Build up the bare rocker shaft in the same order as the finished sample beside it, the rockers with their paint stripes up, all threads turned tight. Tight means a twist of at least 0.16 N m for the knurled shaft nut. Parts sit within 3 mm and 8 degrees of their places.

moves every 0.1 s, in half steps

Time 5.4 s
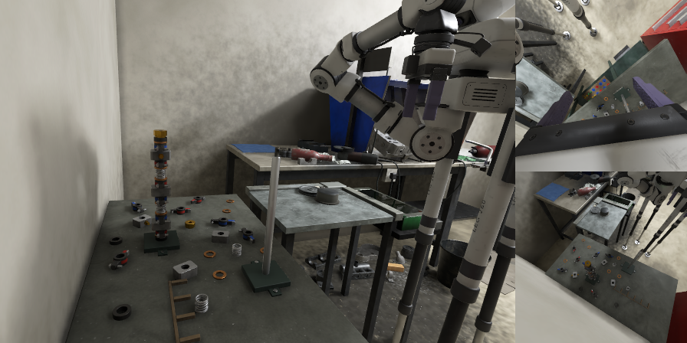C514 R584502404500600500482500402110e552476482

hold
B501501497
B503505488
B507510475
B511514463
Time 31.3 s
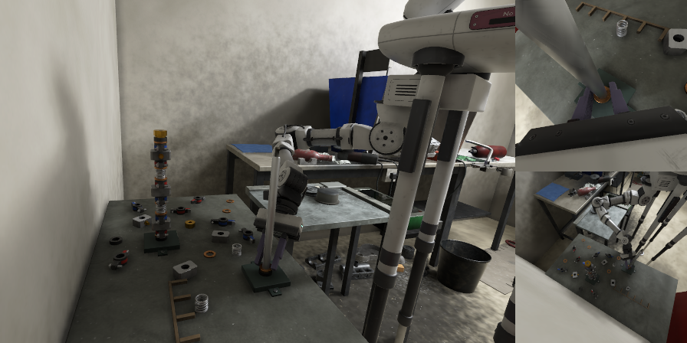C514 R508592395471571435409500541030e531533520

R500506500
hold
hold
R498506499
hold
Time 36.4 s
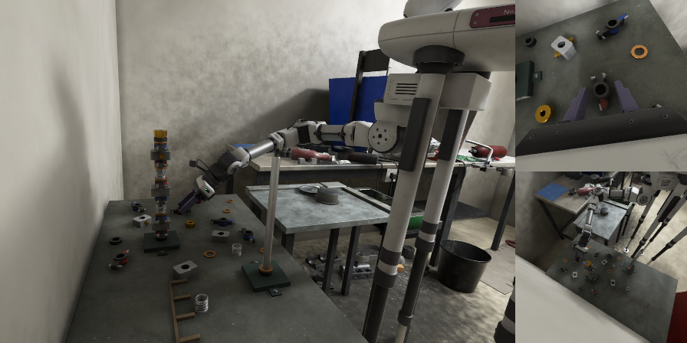C514 R438597482433571479470500595049e550528541

R492510497
R495504497
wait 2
R500500500500500500460
R500500500500500500460
R500500500500500500460
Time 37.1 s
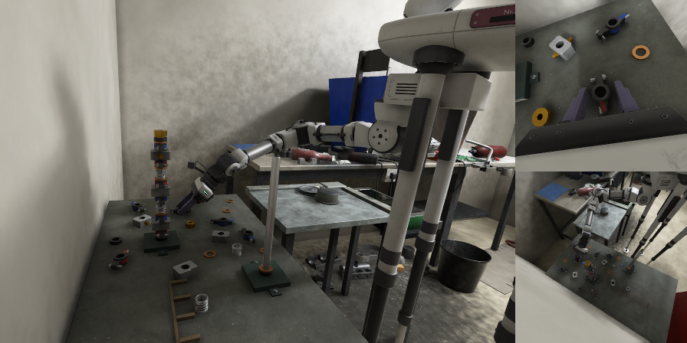C514 R437598482433571479470500595049e549529540

hold
hold
R500500500500500500467
hold
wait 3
R500476500
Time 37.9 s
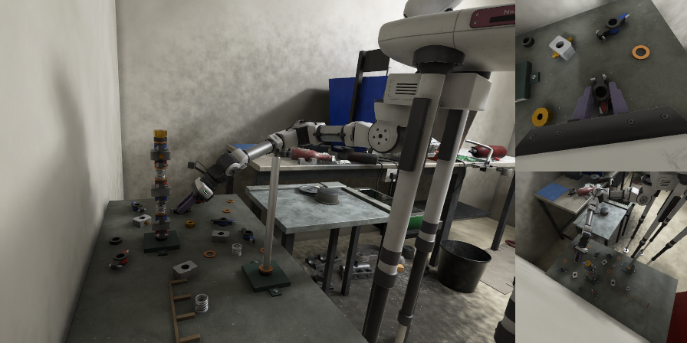C514 R437598481433571479470500595029e549529540

R500450500e500462504
R507434493500494500500e502446508
R519432481500488500500e507444511
R534426469500480500500
R544420459500474500500
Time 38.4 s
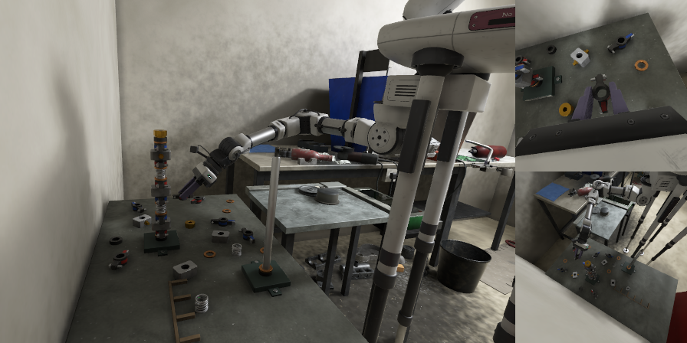C514 R441581478434571474462500593029e551516542

R552424450500470500500
R555424447500466500500
R556426445500464500500
R555428447500464500500
R554434449500464500500
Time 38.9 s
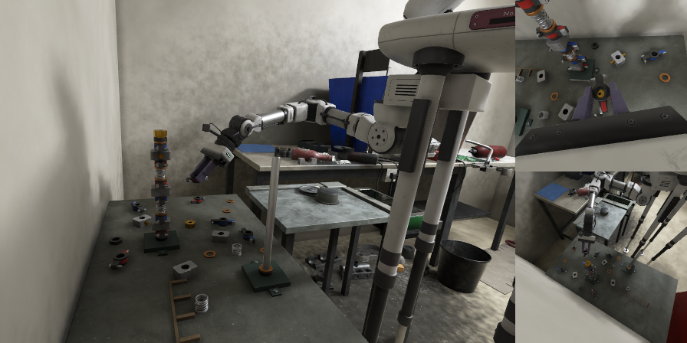C514 R455562464445571456437499577029e557505545

R552438450500462500500
R554440451500462500500
R553440453498462499500
R551442452498464499500
R551444452498464499500
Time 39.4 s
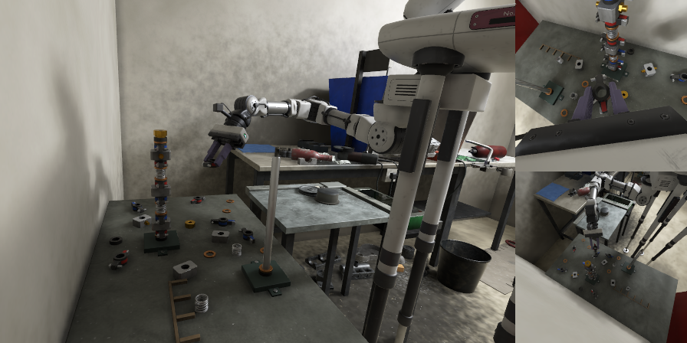C514 R469545450463571440414500552029e558506545

R552446450500462500500
R554448451500462500500
R555448450500464500500
R555448450500464500500
R556448448500464500500
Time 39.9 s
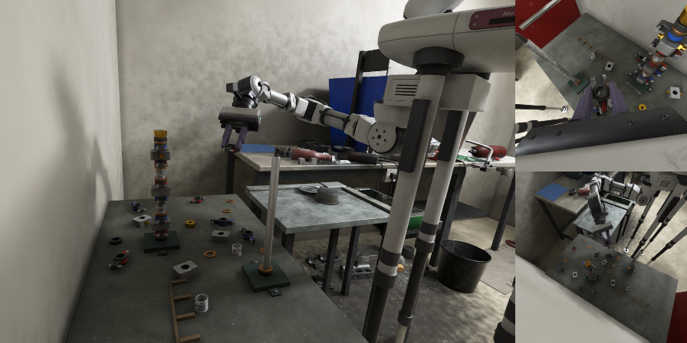C514 R484531437485571431402499520029e552506542

R559450447498464499500
R563452445498464499500
R567454443500464500500
R570456438500464500500
R571462436500466500500
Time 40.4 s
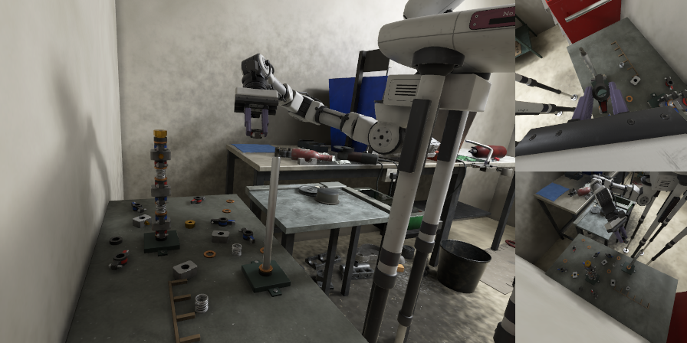C514 R501518421509571430401499487029e543504533

R568474441500472500500
R562484447498478499500
R551494456498482499500
R540502463500486500500
R529506473500490500500
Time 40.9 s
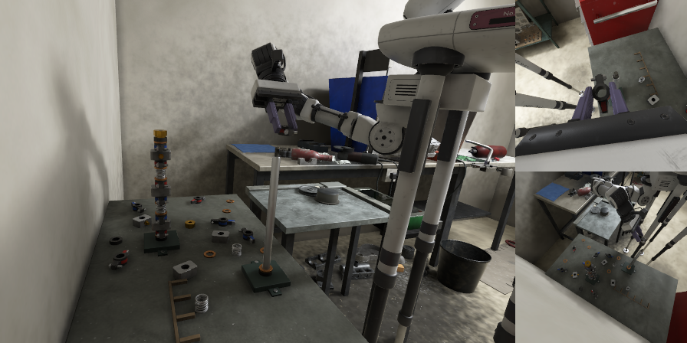C514 R515515407523571434406500467029e535502525

R521506482
R510504492498498499500
R504502498
hold
hold
hold
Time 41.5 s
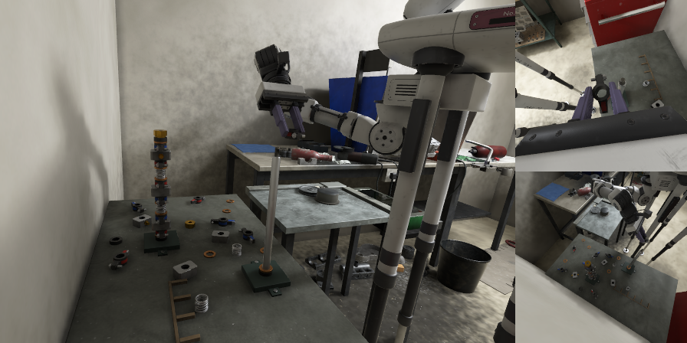C514 R518516405525571434406500465029e534502523

hold
hold
R484500480
R468502461
R465506454502498501500
R468510461
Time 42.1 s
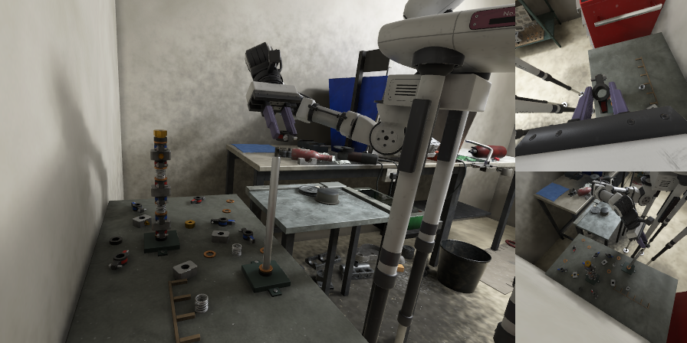C514 R512517397525571435407500464029e530502517

R478512475
R489516488
R498520496
R500522500
R500522500
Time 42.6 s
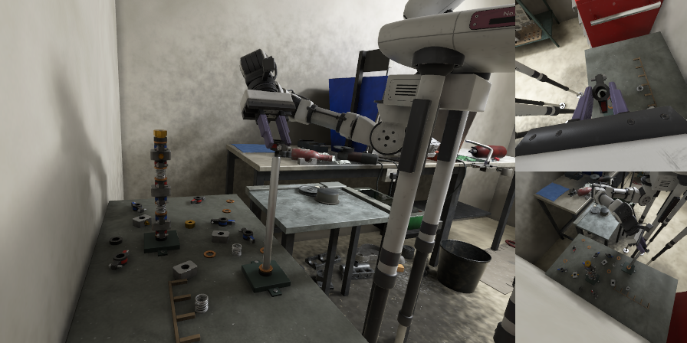C514 R510522395525571434407499464029e527503514

R500518500
R500514500
R499512502
R500514500
R500518500
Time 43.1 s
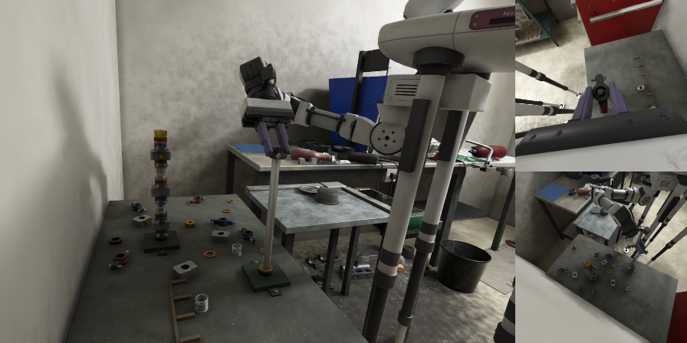C514 R510526395525571434407499464029e527506514

R500530500e501508503
R500542500e501514506
R500560500e500526507
R499578502e500536507
R499594502
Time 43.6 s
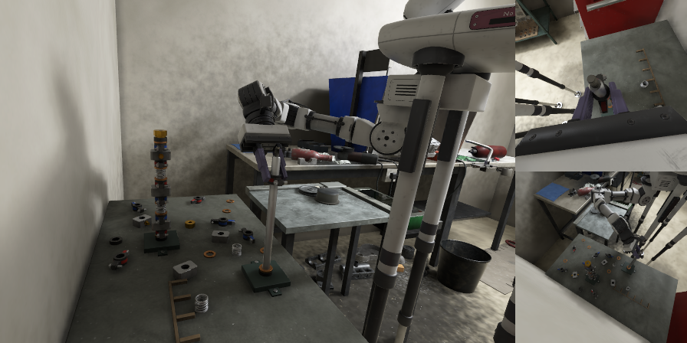C514 R510542395525571435407499464029e527511516

R499604502
R500608500
R500610500
R498610499
R497608501
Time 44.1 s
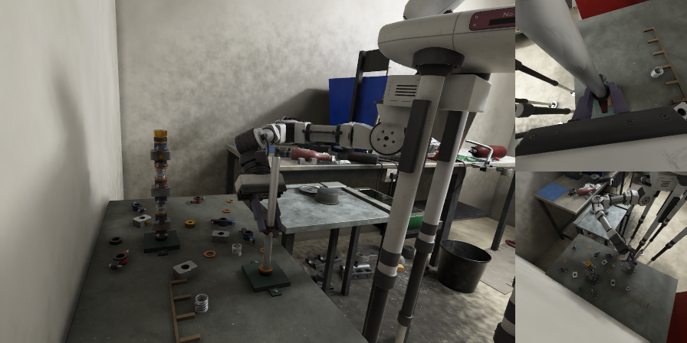C514 R510572395526571435407500464029e528526517

R497602501
R498592499
R498568499
R498542499
R498522499
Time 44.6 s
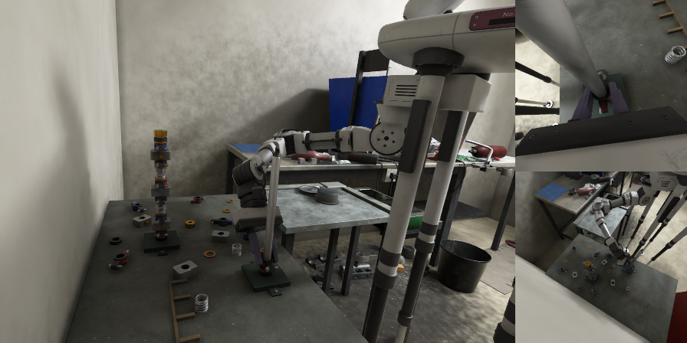C514 R510591395525571435407500464029e529537515

R497512501
hold
R498502499
R498502499500500500500
hold
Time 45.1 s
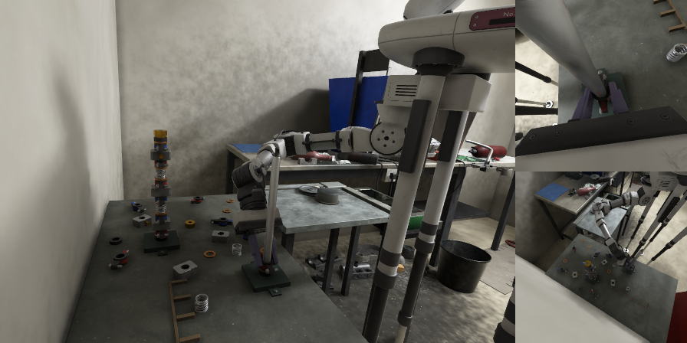C514 R510591395526571434407500464029e529538515

hold
R498502499500500500519
hold
hold
hold
hold
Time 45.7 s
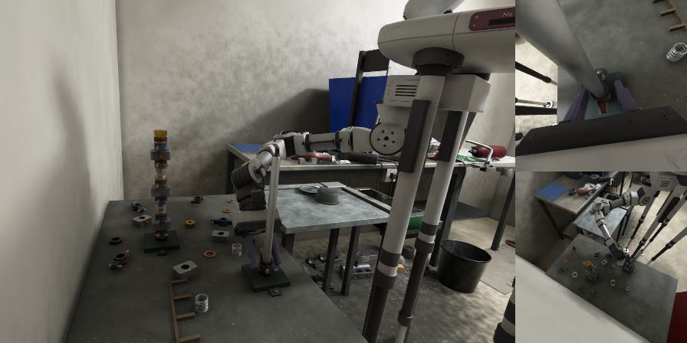C514 R510592394526571434407500464048e529539515

hold
R500496504
R493480519
R485462535501500503500
R477452552501502503500
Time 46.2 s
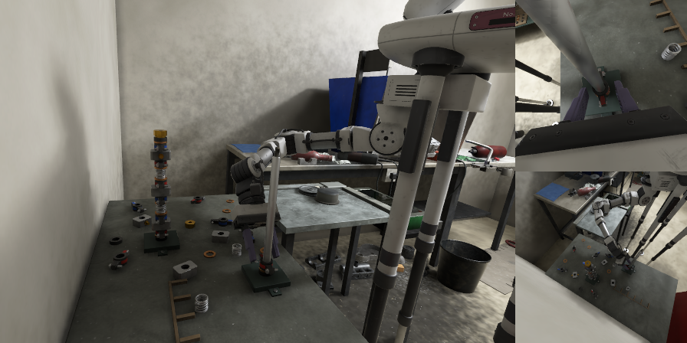C514 R508588398525571435407499464048e530537518

R471452565500506500517
R461464577499512497500
R451480585500518500500
R442494589500522500500
R440502588500524500500
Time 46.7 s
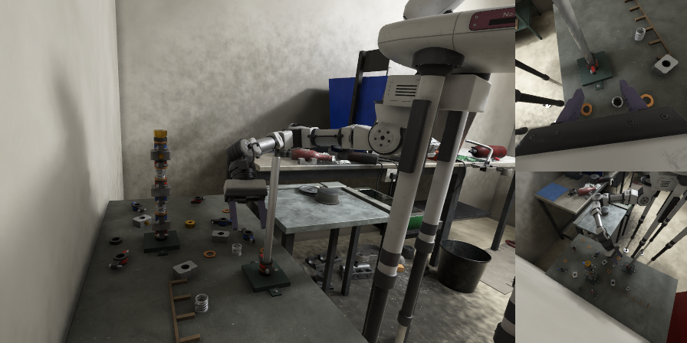C514 R497580420516571432403499476065e541533532

R439510587500524500500
R439516582500524500500
R445520572500522500500
R453522560500518500500
R462526545500512500500
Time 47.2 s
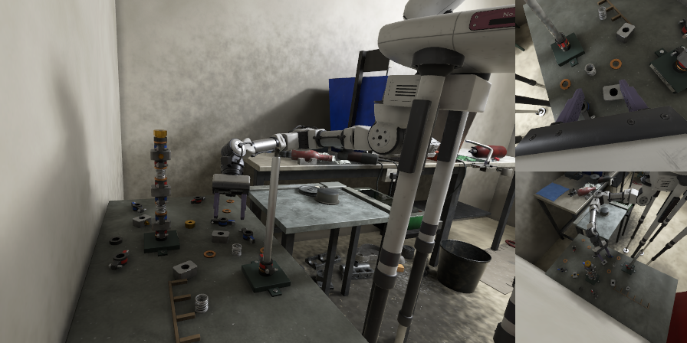C514 R483584440502571429400499496065e550536539

R471530531500510500500
R482528514
R492520502500504500500
R497510498
hold
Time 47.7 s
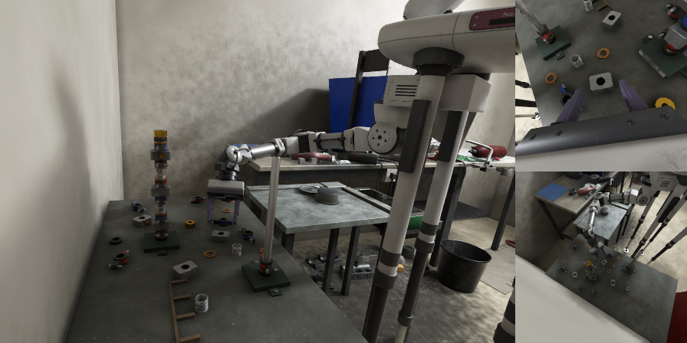C514 R478590444499571429400500502065e551539539

hold
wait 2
R501512491e493496496
R501524479e489500491
R501530472e486512484
R501530472
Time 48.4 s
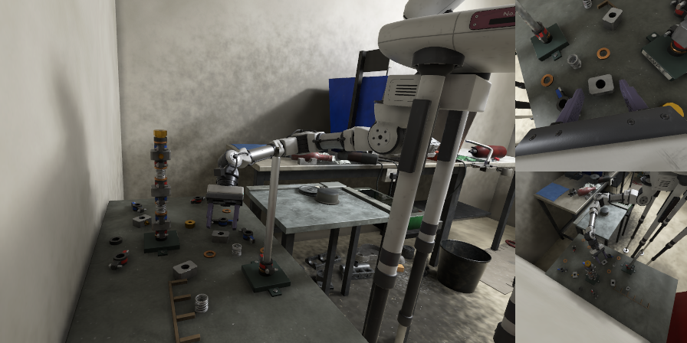C514 R478594441499571429400500502065e549539537

R500524477
R502518482
R500510488
R499506494
hold
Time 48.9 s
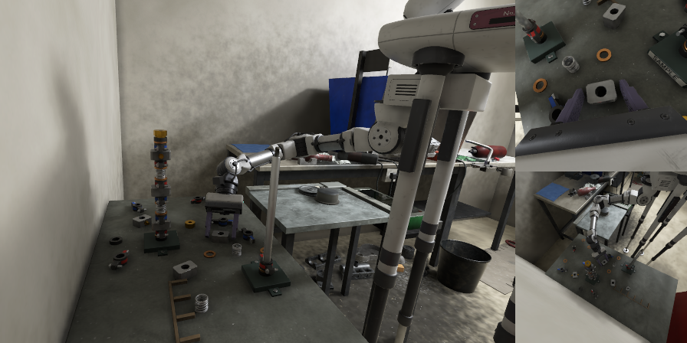C514 R478598437499571429400500502065e547542535

hold
R500500500500500500460
R500500500500500500460
R500500500500500500460
hold
R500500500500500500460
R500500500500500500460
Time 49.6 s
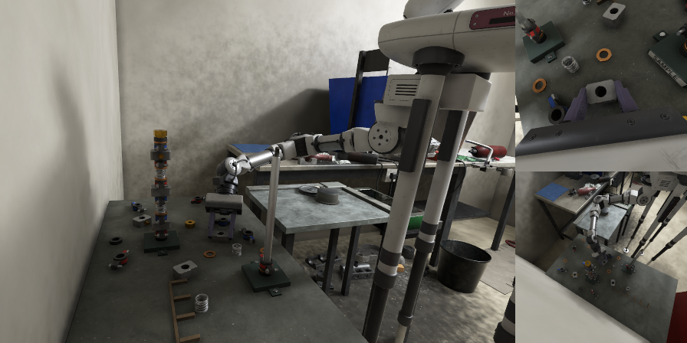C514 R478598437499571429400500502047e547542535

R500500500500500500490
R500500500500500500490
R500500500500500500490
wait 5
R500472500
R501442498
R503416495
R506402487
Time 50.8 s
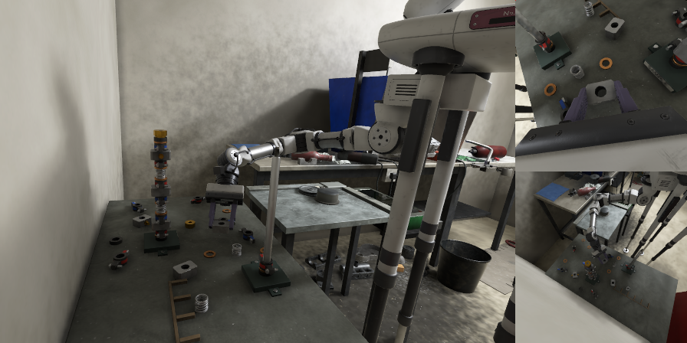C514 R479587436498571429400499502047e546536536

R507394481500498500500
R510394473500494500500
R512394470500490500500
R512394465500488500500
R514394466500484500500
